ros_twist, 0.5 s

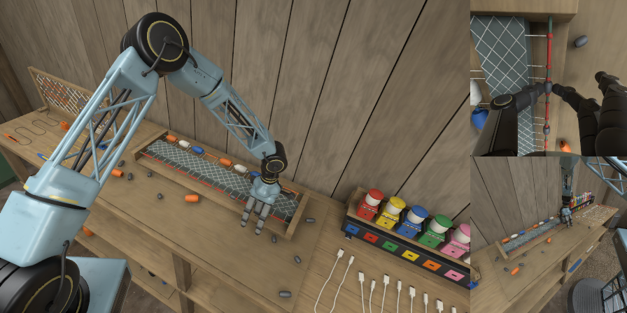R 520 -485 80, 3 -2 -100, -87 50 -4, 12, tips 0 -20 175, 30 95 176, 0 16 177, -30 94 176. Base. Camera -111 -324 878, 76 -4 -65, 1 -100 7

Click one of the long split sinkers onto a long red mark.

twist: {linear: {x: -0.062, y: -0.013, z: 0.056}, angular: {x: 0.00, y: 0.00, z: 0.22}}
gripper: {position: 0.028}
thumb: {thumb_x: 0.000, thumb_y: -0.021, thumb_z: 0.002}
index: {index_x: 0.000, index_y: 0.033, index_z: -0.018}
middle: {middle_x: 0.000, middle_y: 0.023, middle_z: 0.002}
ring: {ring_x: 0.000, ring_y: 0.033, ring_z: -0.017}
cmd_vel: {linear: {x: 0.000, y: 0.000}, angular: {z: 0.000}}
